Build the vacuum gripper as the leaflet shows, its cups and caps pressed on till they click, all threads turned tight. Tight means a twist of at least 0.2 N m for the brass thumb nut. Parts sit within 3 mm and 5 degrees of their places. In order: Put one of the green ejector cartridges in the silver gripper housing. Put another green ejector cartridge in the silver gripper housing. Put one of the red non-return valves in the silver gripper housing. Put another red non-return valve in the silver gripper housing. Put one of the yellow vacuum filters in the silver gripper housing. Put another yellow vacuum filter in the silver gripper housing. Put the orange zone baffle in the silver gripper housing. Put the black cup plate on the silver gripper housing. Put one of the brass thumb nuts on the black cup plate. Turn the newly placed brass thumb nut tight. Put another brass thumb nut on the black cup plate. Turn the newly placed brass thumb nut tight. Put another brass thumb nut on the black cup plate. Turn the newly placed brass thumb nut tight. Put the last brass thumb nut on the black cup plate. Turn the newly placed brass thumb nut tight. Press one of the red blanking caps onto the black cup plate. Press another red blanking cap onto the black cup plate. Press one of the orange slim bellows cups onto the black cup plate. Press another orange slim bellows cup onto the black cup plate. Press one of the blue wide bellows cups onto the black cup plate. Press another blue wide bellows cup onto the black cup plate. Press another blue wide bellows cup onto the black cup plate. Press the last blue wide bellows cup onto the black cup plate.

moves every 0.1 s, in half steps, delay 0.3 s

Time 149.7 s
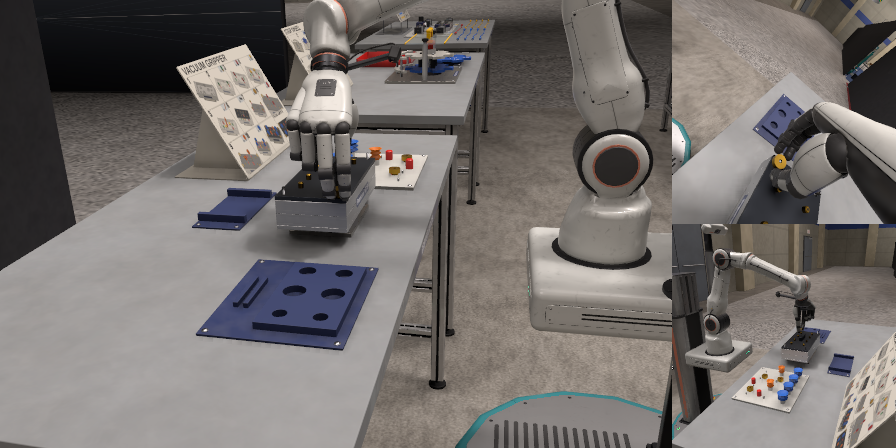C522 R493591520501600500485500401025t520542677i533589678m509588678r486557594l469556585e589499531

R504502500500572504500
R503500503501566504500i500495500
R503500503501558504500i500495500
R500502506503552503500i500495500m498493497
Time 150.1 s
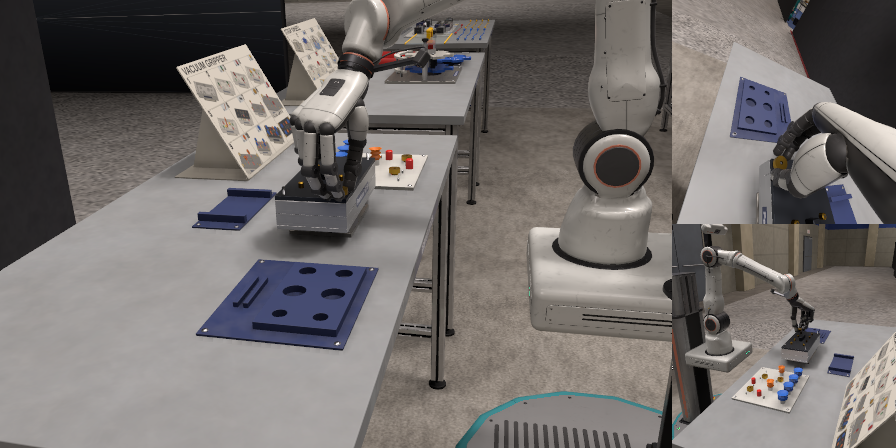C522 R493591519502600499429501430023t520543677i534584678m510591680r486557594l469556585e607496527

R502502510505548502500i500495500
R500500513505546502500t500501500i500495500
R499500515505544502500t501509498i499497499m497487495r500500499l501500499
R498502518504544500500t502522493i498492496m496480492r500500496l501501496
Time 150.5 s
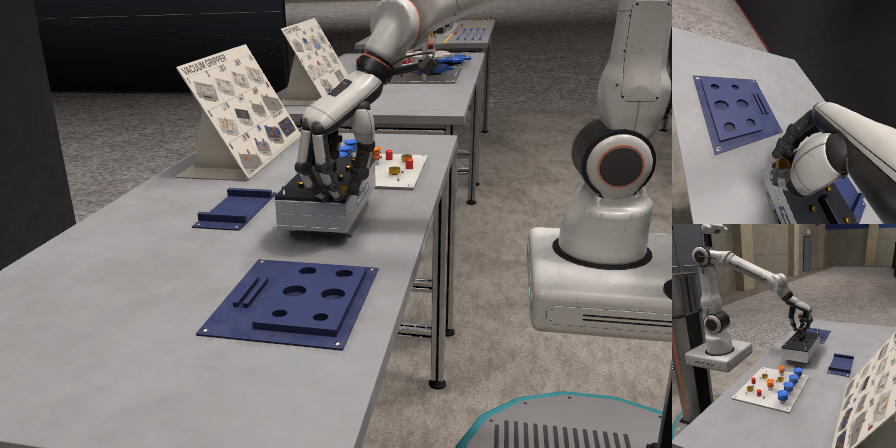C522 R494591518501600498407500464022t521544677i534578678m512596681r486557594l469556585e619496525

R499502520506544500500t503532488i497487494m495473489
R499502522506544500500t502529489i497488495m494472489r500500496l501501496
R501502525506546500500t501524490r500500496l501501496
R503502526508548499500t501520492i498491496r500500496
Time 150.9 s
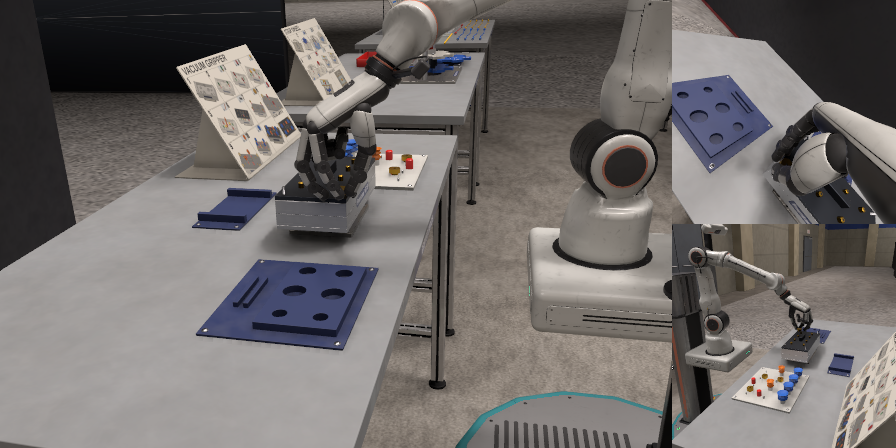C522 R494591517501600497401500490012t523551675i533572677m514598681r486557593l470556584e624497526

R507502530509550497500t500512495i499493497m493477491r500501496l500501497
R507502531509554497500t500504498i500496499m492480493r500501496l500500497
R510502533509560495500t499496500i500499500m492484494r500501496l500501497
R511502536509566495500t499490503i501502502m492488496r499501496l500501497
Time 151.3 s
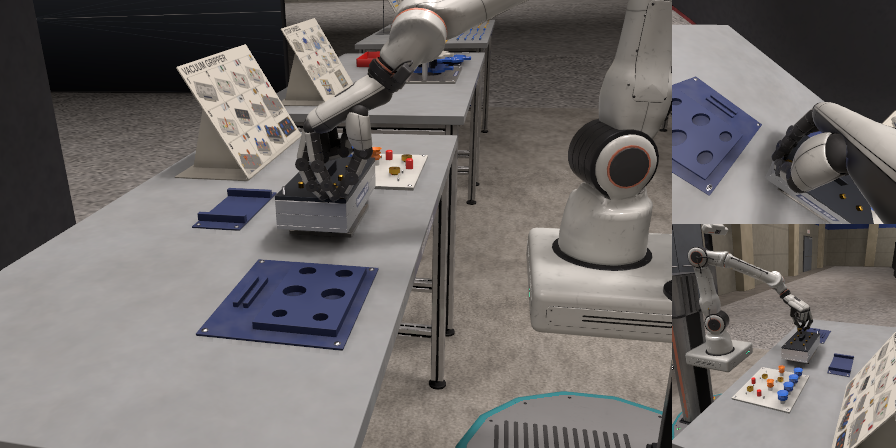C522 R492591515499600496402500522002t522560673i533572676m516595681r486557587l470557578e625497527

R515502539511568494500i501503501l500501497
R518504542511570494500t500500501i500499500m491486495r499502500l501500500
R512506521505568496500t502517494i498492496m495483493r500501502l500499502
R506506504507564495500t498535486i495483493m498485493r500501501l500500501
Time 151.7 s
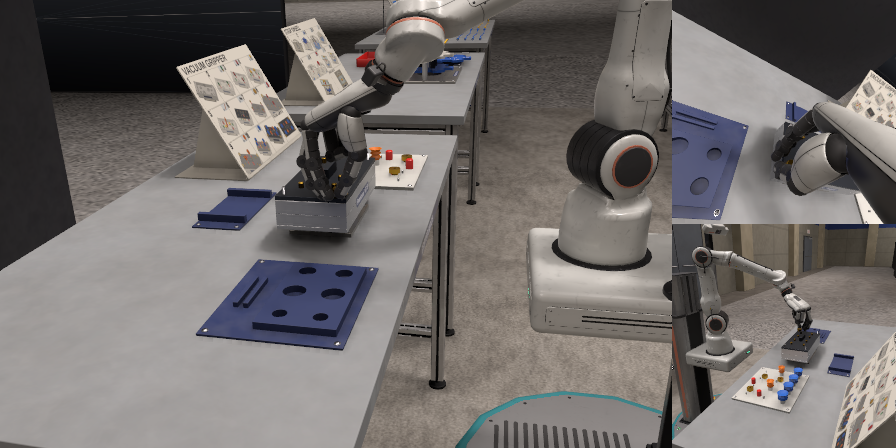C522 R491591514498600495414501551006t521556673i533572677m518594681r486558582l470558575e621496528

R506506504504560494500t497536485i494482492r500501499l500500499
R507504506502558495500t496534486r500501497l500501498
R507504506503558497500m500484494r500501497
R508506505501558497500t497533487m500484493r500501498l500501499
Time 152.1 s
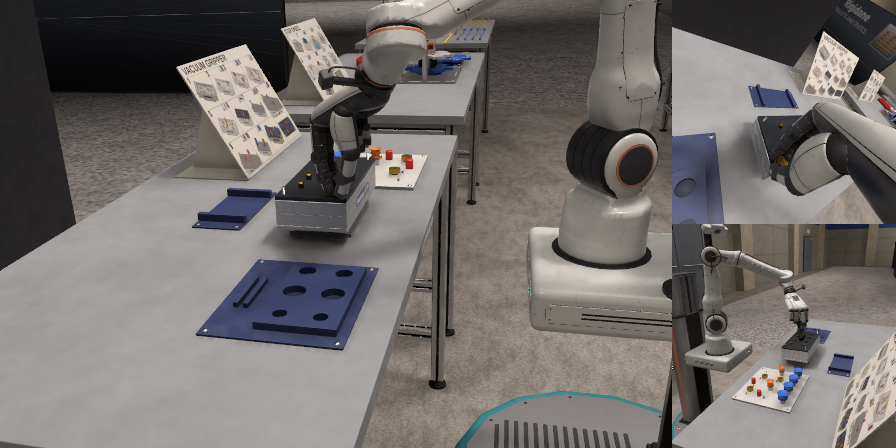C522 R493591519498600499451500587009t526550676i535575678m508585678r486559583l469558575e610496526

R510504503499556496500t497533487
R510506503500544496500
R510506503501524497500
hold
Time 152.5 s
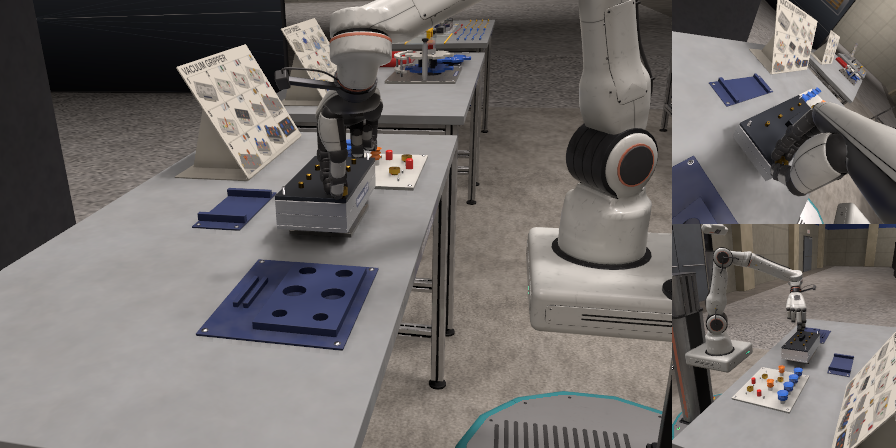C522 R492591519498600500491500600009t524550676i534575678m509587679r486560580l469559573e596497521

hold
R511504500499524498500t498533487
R511504500499548498500
R511506500499556498500
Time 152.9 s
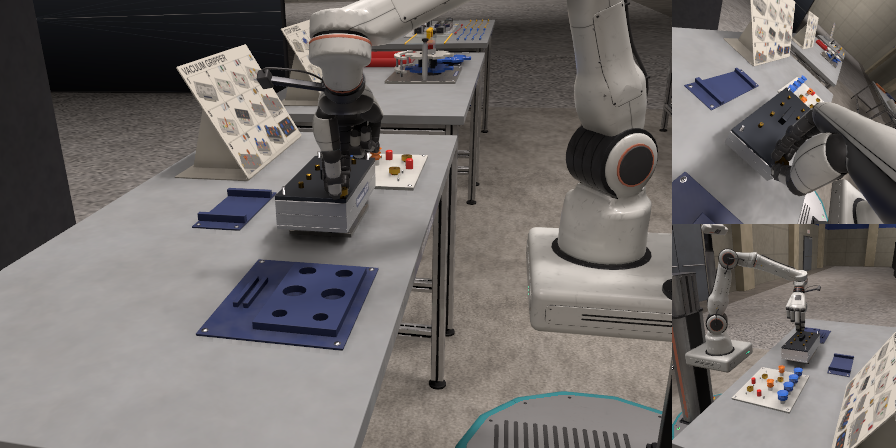C522 R492591520499600501506499600009t523550676i534574678m509588679r486561580l468560573e590499519

R511506500497552499500
R512506498497534497500t498533487
R512506498499514496500
R511504496499504498500
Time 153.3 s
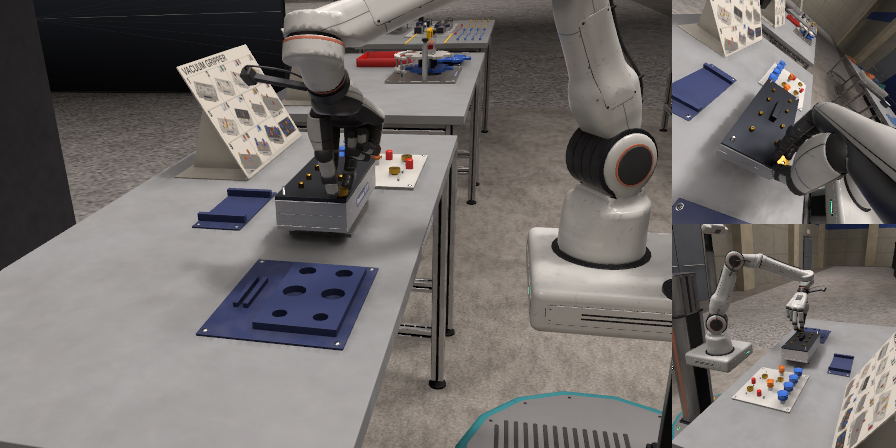C522 R492591520499600501532499595009t521551676i534574678m509588679r486561580l468560573e582501517

Rt505533487m498479490
R513506495499504498500
R512506498499524498500
R511504496497546499500
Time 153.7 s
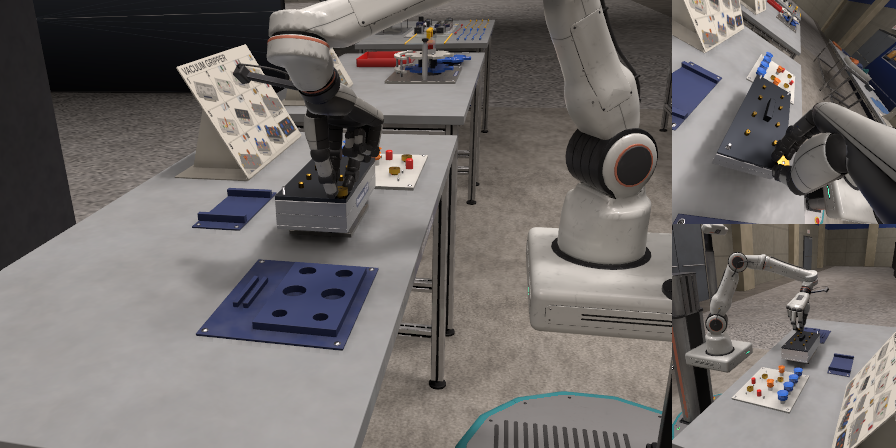C522 R492591520499600501546500589009t520550676i533573678m509589679r486561580l468560573e578503516

R511504496497556499500t501532487m500480492l501500499
R511504494497554499500
R510504492497534499500
hold
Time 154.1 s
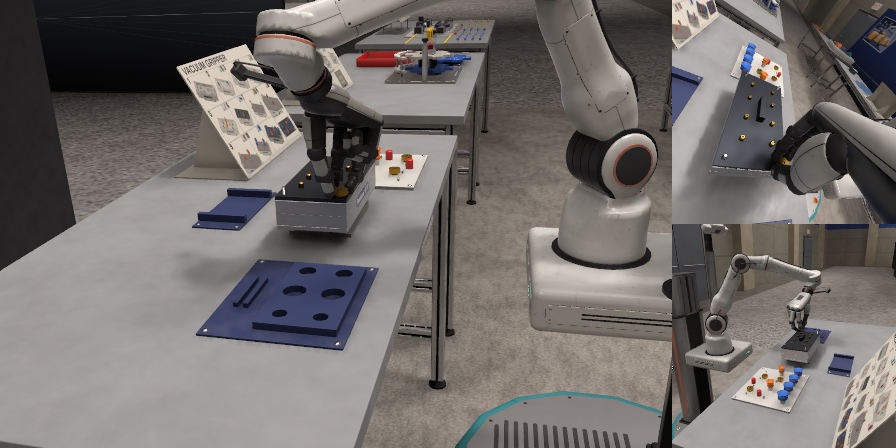C522 R492591521499600501564500577009t523550676i533574678m508588679r486561580l468560573e574505516

hold
R510504492499524498500
R510504492499548498500
R508504493497556499500
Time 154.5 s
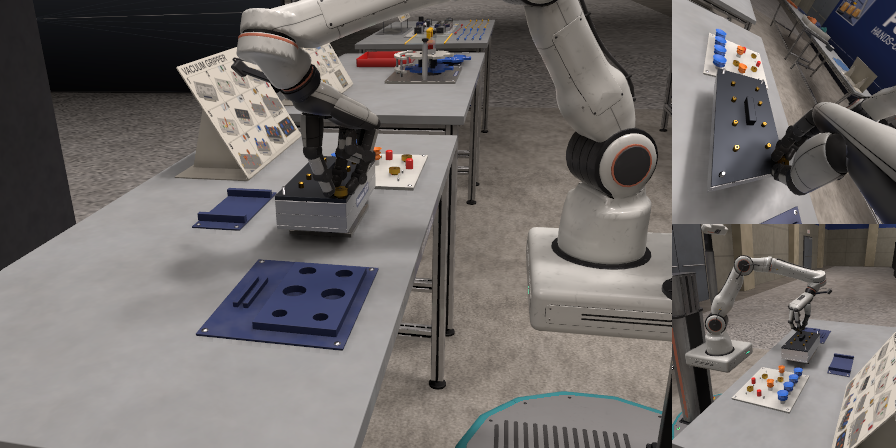C522 R492591521499600501578500563009t522550676i533574678m509588679r486561580l469560572e569507517

R507504491497552499500t504533487r499501499
R507504489497534499500
Ri496486494m498477490
hold
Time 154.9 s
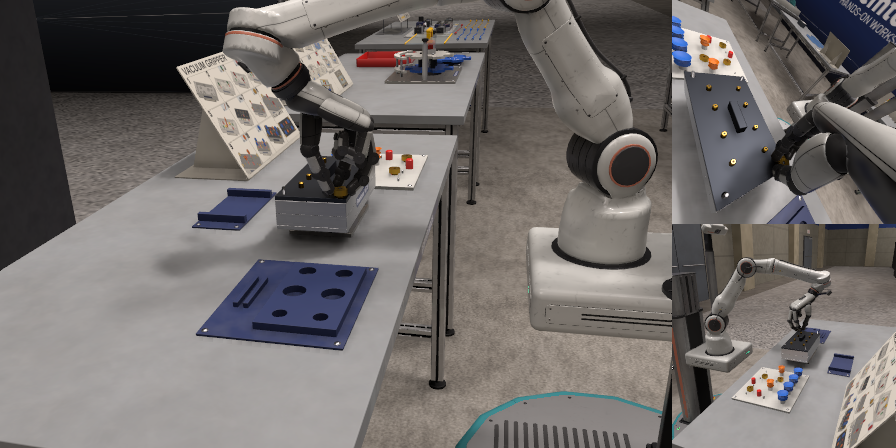C522 R492591521499600501593500537009t520550676i533572677m509589679r486561580l469560572e565509519

hold
R508504486t503517495i499492497m500489496
Rt500499500i501500500m501500500
Ri500501500m501501500
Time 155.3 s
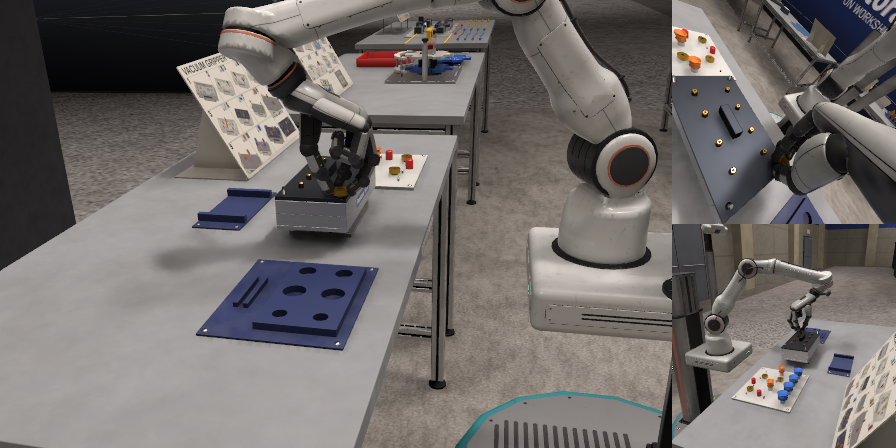C522 R492591522500600501596500528009t520551676i533573677m508589680r485561579l469560572e563511520

Rt499499500i499502500m500502500
Rt499499500i499502500m500502500
Rt500498500i499503500m500502500
R507502489t501492500i500513501m500507499r500498505l501498505
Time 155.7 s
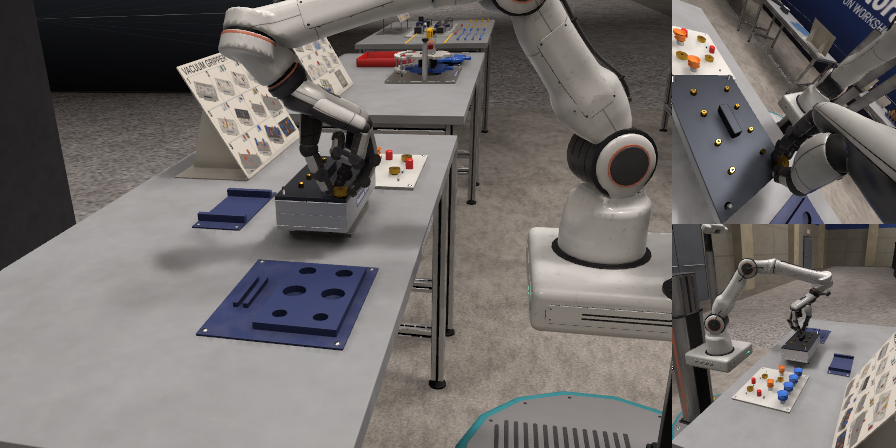C522 R492591521500600501596500528013t520548676i534574678m509591680r485561579l469560572e563510520

Rt501490500i501521500l500498505
Rt501494500i502526500m500503498r500497510l501497508
Rt500496500i498517499m500497499r500499506l500499505
Ri499502500r500500505l500500504
Rt500500501i499494501m500497500r500500503l501500502
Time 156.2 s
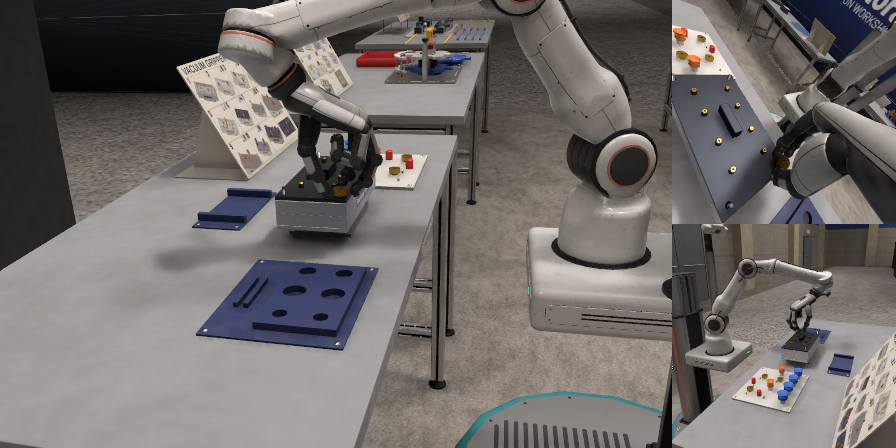C522 R492591521500600501596500527027t521542676i534585678m509597679r486559583l469558575e563511520

Rr500500503l501500502
Rt500501500r500500503l501500502
Rr500499502l500500502
Rr500499502
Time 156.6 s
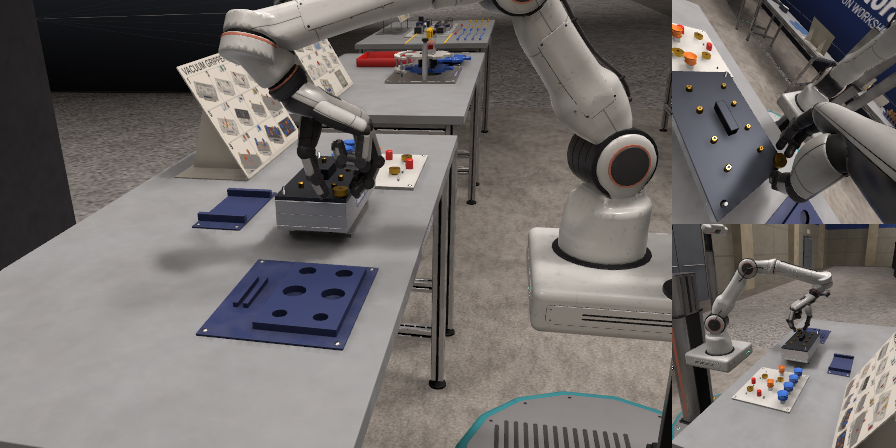C522 R493592520500600500596500527036t521539676i534597678m509594678r486558590l469557581e563511520

R503498501500480500500i500499500l501499501
R503498501500446500500i500498500l501499501
R503498501500420500500
R500498504501410502500i500494499
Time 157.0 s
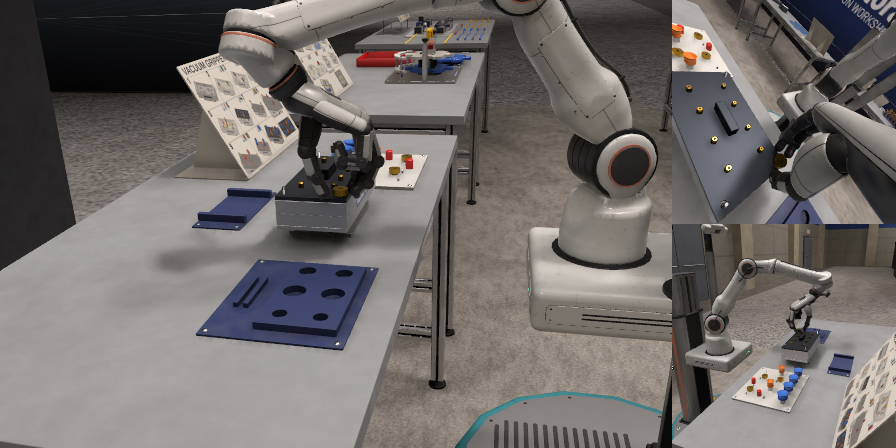C522 R493591520500600500596500528033t521540676i534595678m509594678r486557593l469556584e563511520

R496496508501408502500i501492498
R490496512501408504500i502489497
R483496513502404506500i504488497
R477496513503402507500i506486497
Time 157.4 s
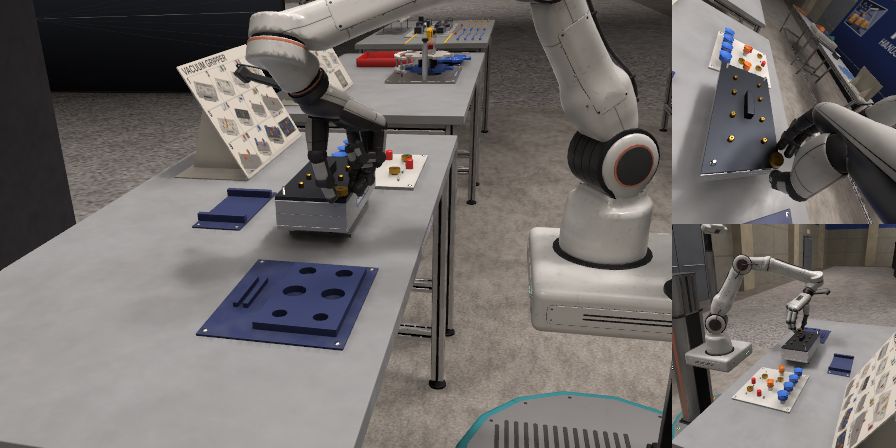C522 R495592518502600499566500575036t521540676i530601679m509594678r486557594l470555584e571506516

R468496512503400509500i508486497
R459496511502398512500i509486497
R494504502500500500500t500497500i511489498m501503500 B500500500
R492506496499530498500i513497500
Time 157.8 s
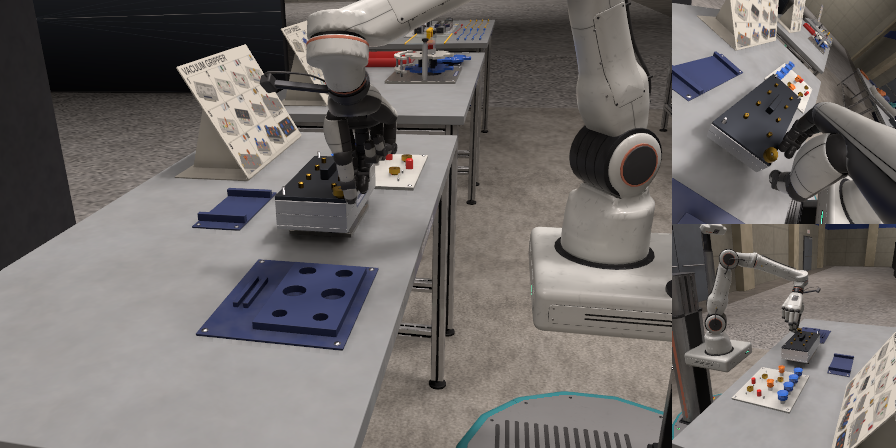C522 R499592519505600498511501599034t521540676i525598678m508593678r486557594l470555584e588499518

R515512494i504502501
Ri504504502
Ri502505502
Rt500502500i498503502m500499500
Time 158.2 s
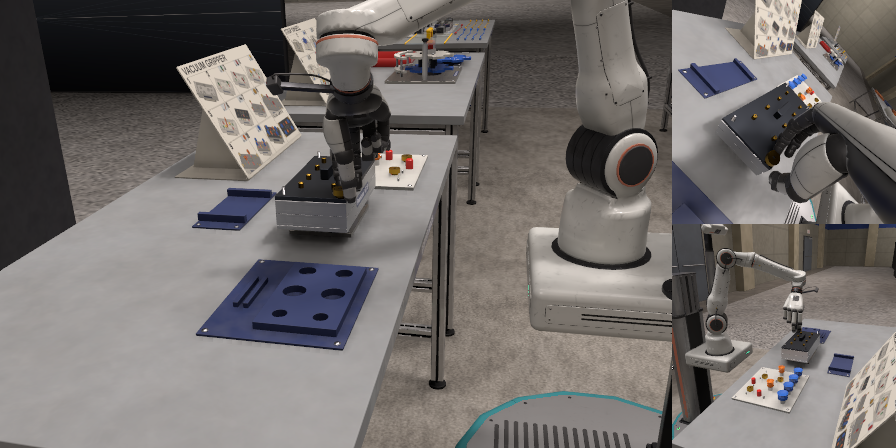C522 R498592520506600499503501600033t521537676i536587676m509596678r486557594l470555584e592498520

R504504500t501503500i496502501
R504500500t501507499i496499500m500497499r500500497l500500498
R504494500t501511497i497496499m500495498r500500496l501501496
R503488501500500500500t500499501i499503501m500499501r500500501l500500501
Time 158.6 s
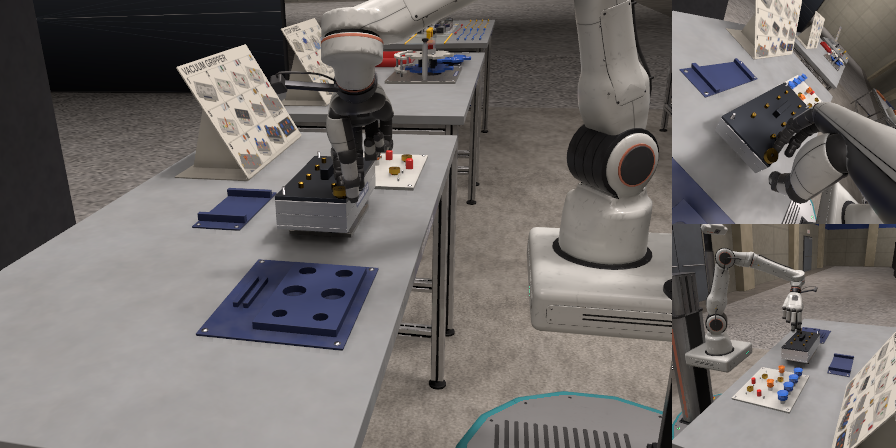C522 R499591519506600499501501600034t521538676i537590677m509596678r486557594l470555584e593498520

R494484502501494502500m500501501r500500502
R485486501500486506500t499494502m500502501l500500502
R479490501499482509500l501500501
R481494501499482509500
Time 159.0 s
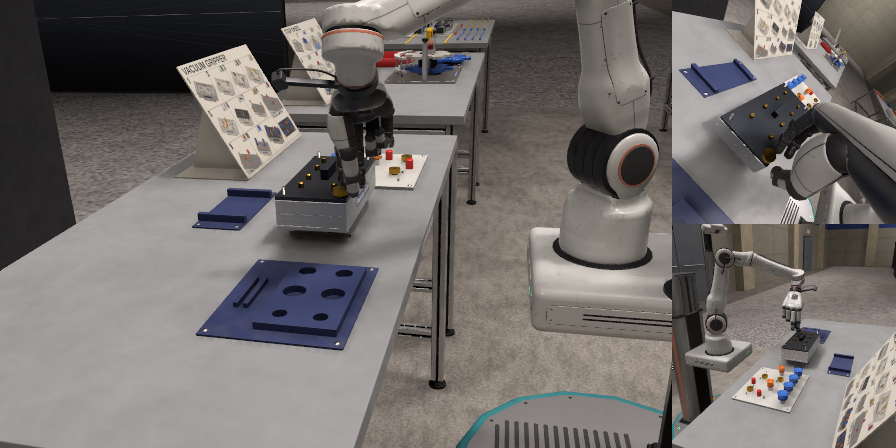C522 R499590519506600499500501600027t522543676i533591678m509593678r486557592l470556583e594498520

R487498500500488506500
hold
hold
R501498502500500500500
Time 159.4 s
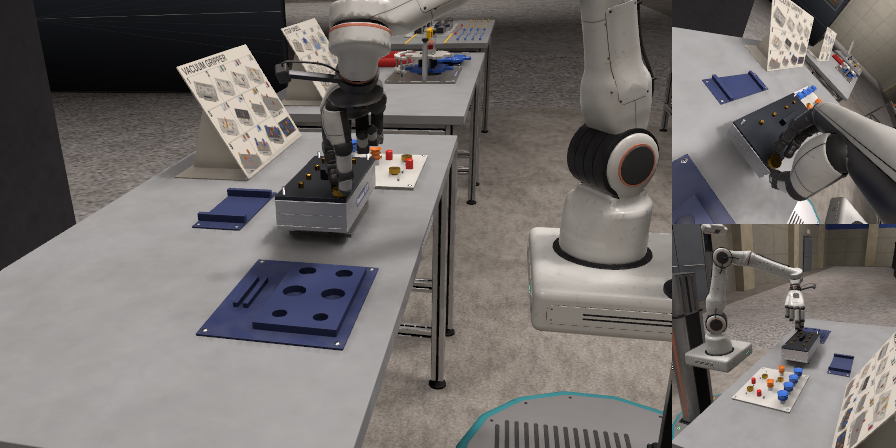C522 R495588519501600500489501599032t521540677i534593678m509594678r486557594l470555585e597497521

hold
hold
hold
hold
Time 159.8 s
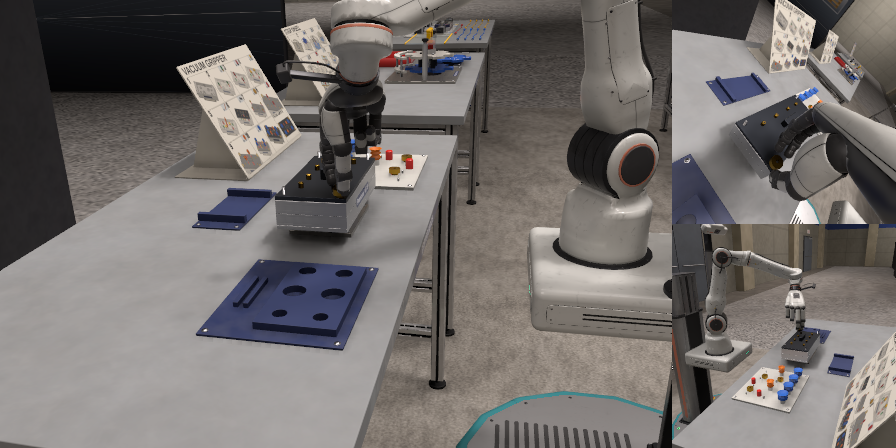C522 R494588519500600500486500599032t521540677i534593678m509594678r486557594l470555585e597497521

R503500501500462500500
R501500504500424500500
R504496505498410501500
R503496503499410503500
R503496501499416503500
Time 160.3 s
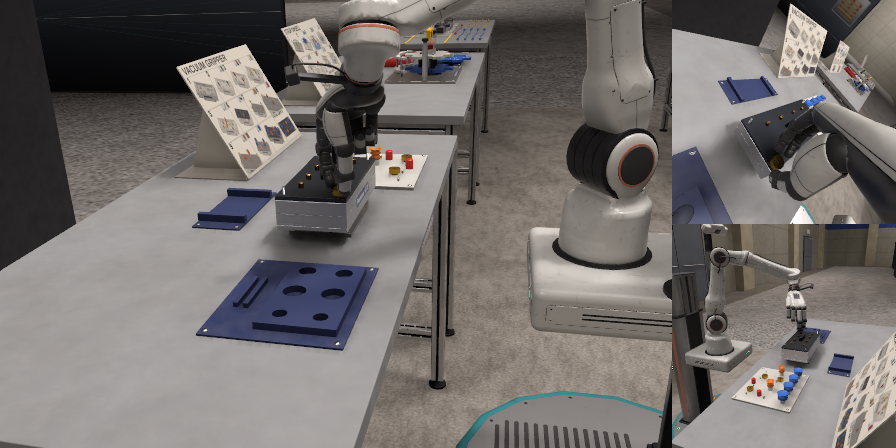C522 R494589519501600500468500595032t521540677i534593678m509594678r486557594l470555585e600497522

R503498501499424503500
R501498502497434503500
R501496502497446503500
R501496504499454503500
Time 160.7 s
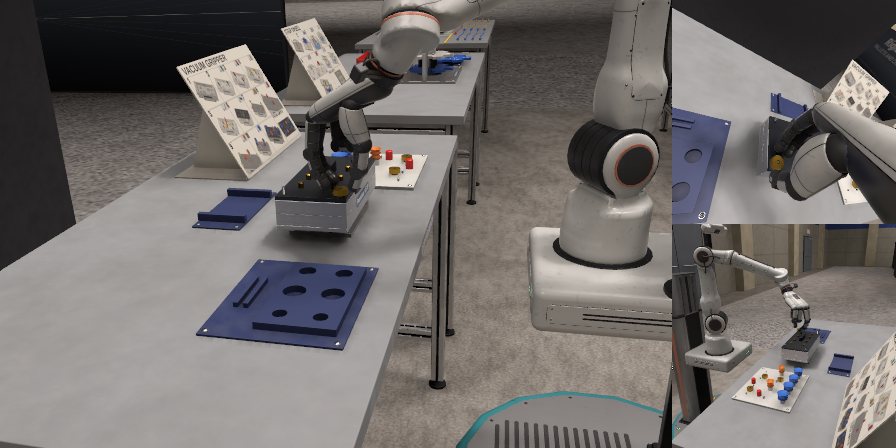C522 R494589519502600501417501556032t521540677i534593678m509594678r486557594l470555585e618496528

R501498504499456503500
R501498502497458503500
R501498502497458503500
R501498502498458501500
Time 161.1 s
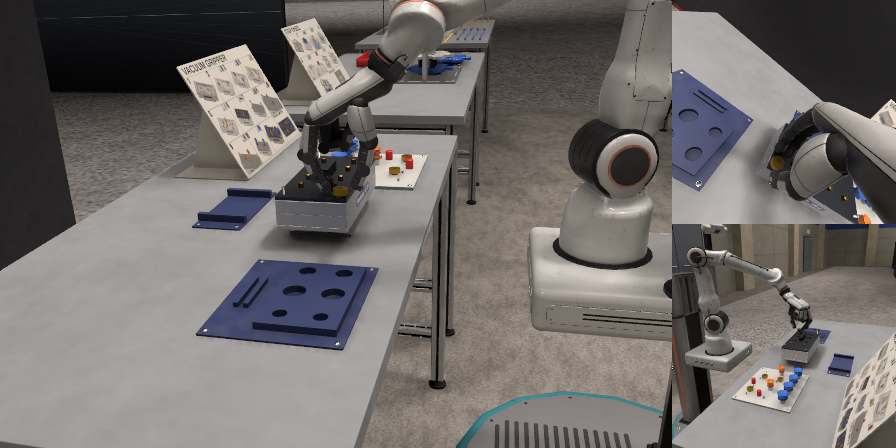C522 R494588520502600501402501519032t521540677i534593678m509594678r486557594l470555585e625497527

R499498503498458501500
R499500503498462501500
R501504502498478501500
R501510502498492501500
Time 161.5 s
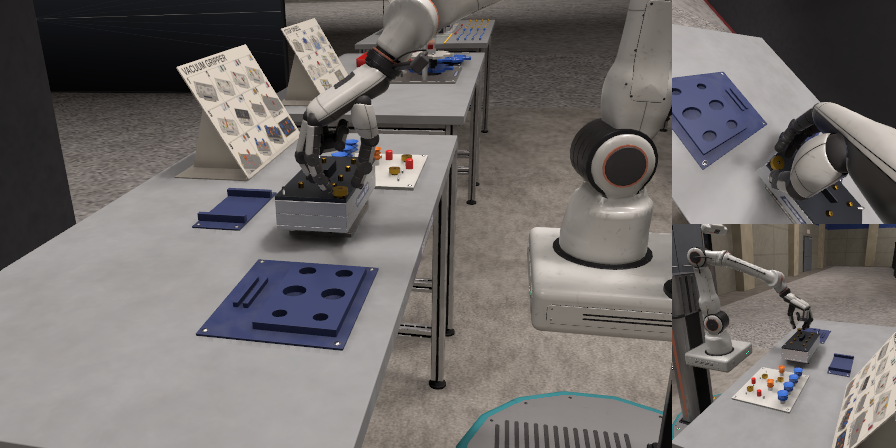C522 R494588520501600501400501491032t521540677i534593678m509594678r486557594l470555585e626497526

R502514499
R500514500
hold
hold
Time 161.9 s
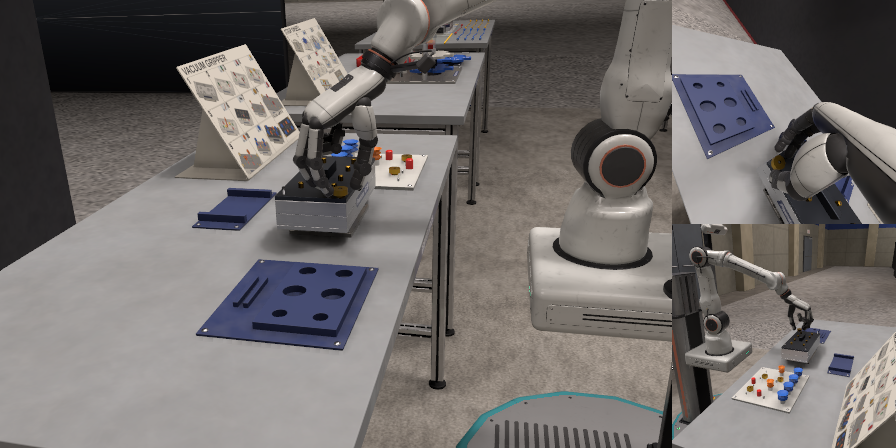C522 R494590520500600501404500473032t521540677i534593678m509594678r486557594l470555585e623496525

hold
Rt500505500i500494500m500496501
R501500504
Rt500505500i500494500m500496500
Rt500505500i500494500m500494500
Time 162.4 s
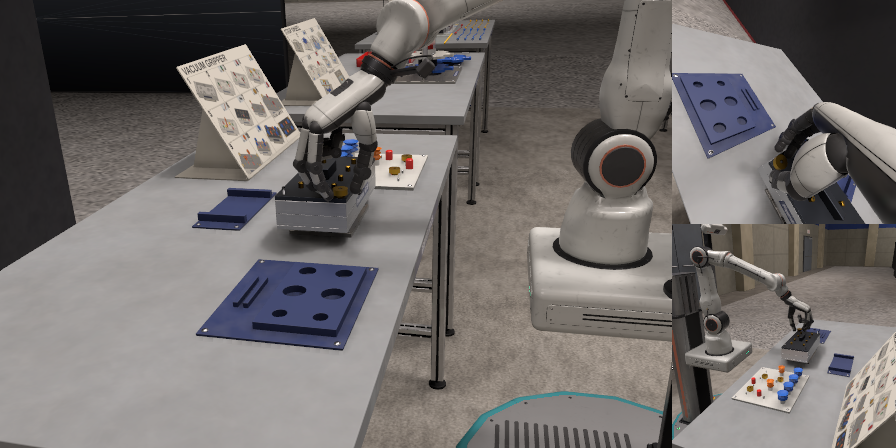C522 R494591520500600500404500473032t521540677i534593678m509594677r486557594l470555585e622496525

Ri500494500
Rt500499500i500494500m500495500
Rt500502499i500497499m500499499
Rt501515496i498492497m500494497r500500498l500500498
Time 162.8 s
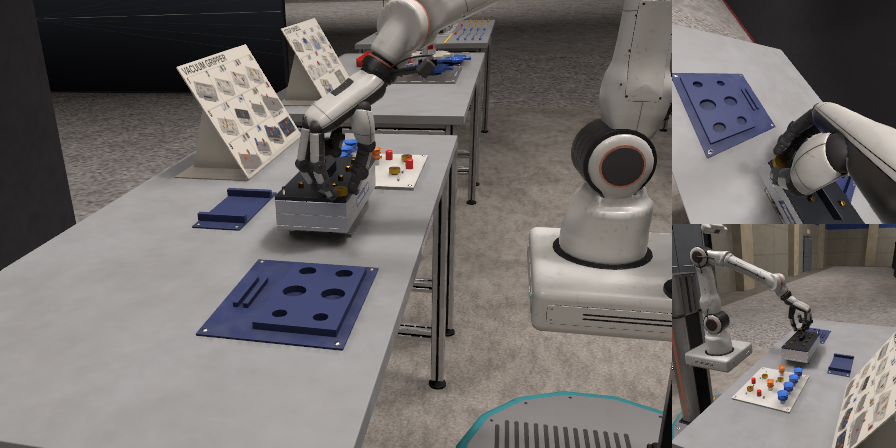C522 R494591520500600500404500473020t521546677i534586679m509588678r486557594l470555585e622496525

Rt502528491i497487495m499489495r500500496l500500496
Rt503535486i496482493m499485493r500500496l501500496
R501500502500510500500r500500496l501501496
R501500502500526500500t504533487i497481493m500485494r500500496l501501496
R501500502500536500500r500501496
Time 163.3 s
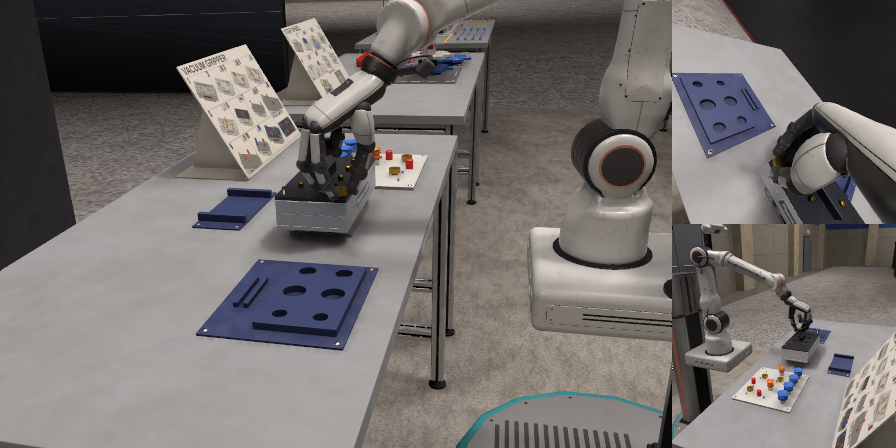C522 R494591520500600500404500473016t522547677i534584678m509586677r486557593l470555584e622496525

R501500502500538500500r500501496l500501497
R500500500502540499500i495483493m499485493r500501496l500501497
R501500502502540499500
R501500502500542500500t510531488i495485494r500501496l500501497
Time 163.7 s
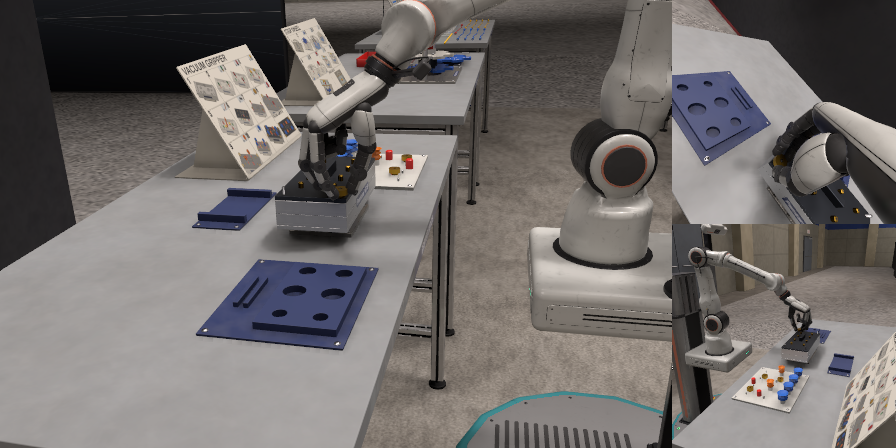C522 R494591520500600499401500489014t519549676i535582678m509585677r486557587l470557578e625497526

R500500504500546500500t512531488l500501497
R500500506501550497500t515533488m498482493r499501497
R501498508501554497500t518533488r499502498l500501499
R502498510501558497500t521533488m498482493
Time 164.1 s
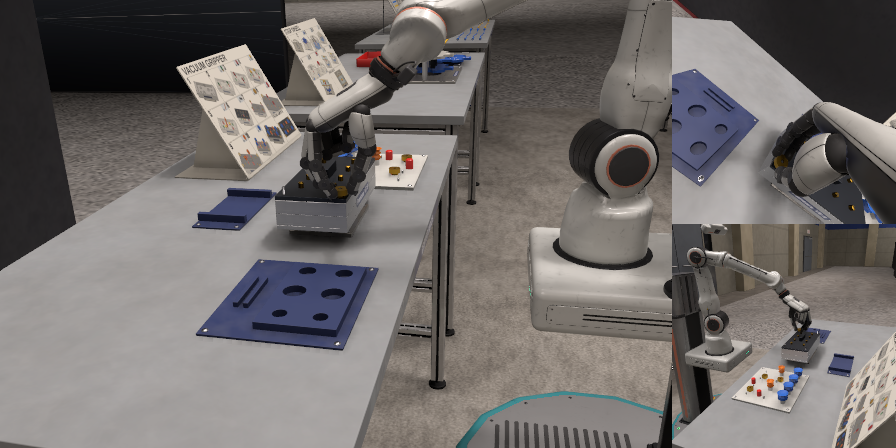C522 R494591519500600499402500519013t514549675i534581677m509587677r486558583l470558575e626497527

R502498510501562497500t524533488m499480492r500502499
R503498507501548497500
R501498504499524498500t524534487i496485494m500484493
R500500500501508497500i496482493m500489495
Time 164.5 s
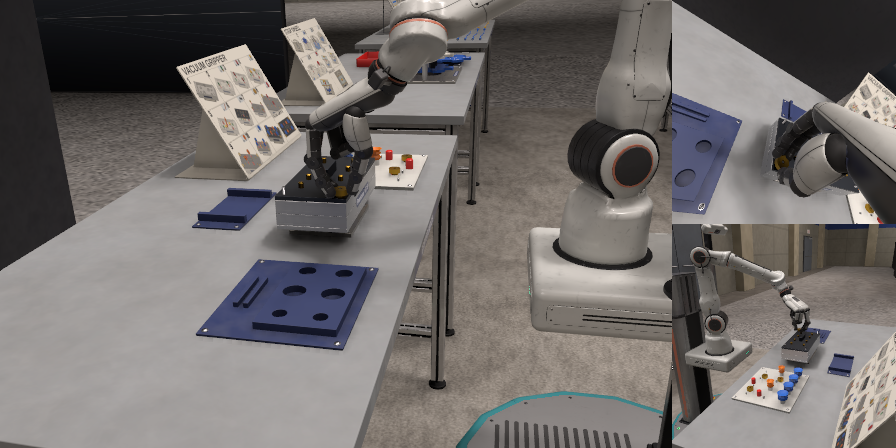C522 R493591519499600499415500553012t509550675i534579677m508587677r486560580l469559572e621496528

R501500502501504497500t524535486
hold
Rt525535486i495482493
R498500501499514498500
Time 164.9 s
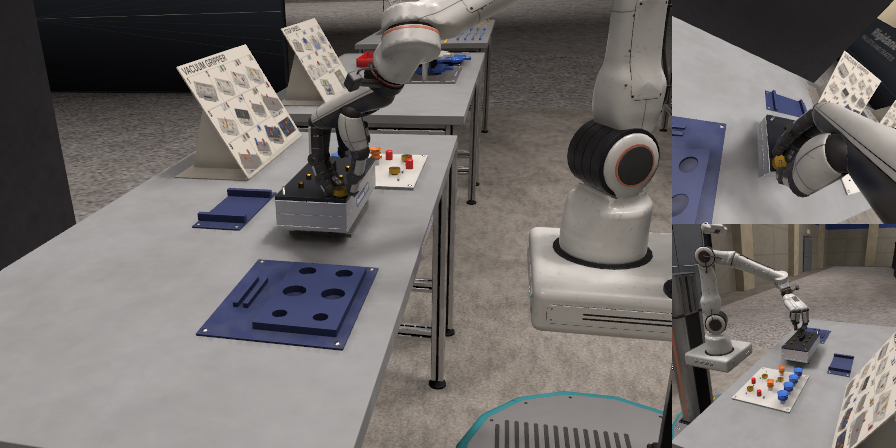C522 R494591520499600500428499569011t512549675i535582678m509582676r486560579l469559572e616496527

R498500501497538499500t526536486
R498500501499554498500
R497500499499558498500
R500500500499546498500t515536485
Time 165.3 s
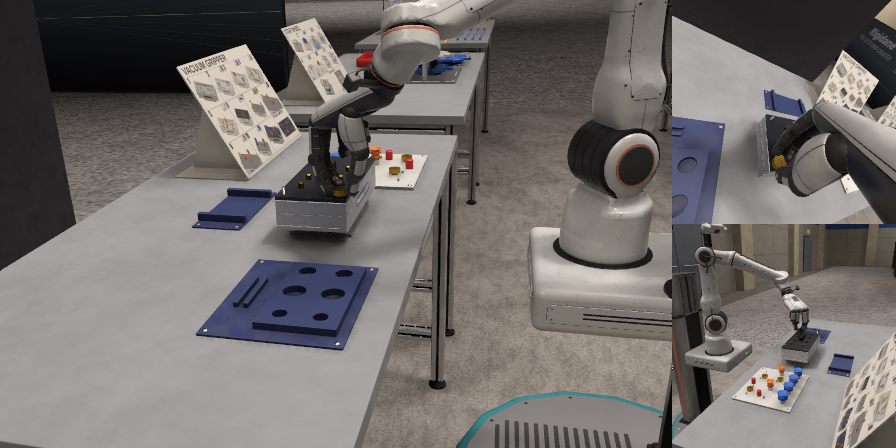C522 R494591520499600500430499572012t513549675i535582678m509582676r486560579l469559572e615496527

R501500502499524498500
Rt506532487i495482493m499485493
R506500500t487518493i497486495
hold
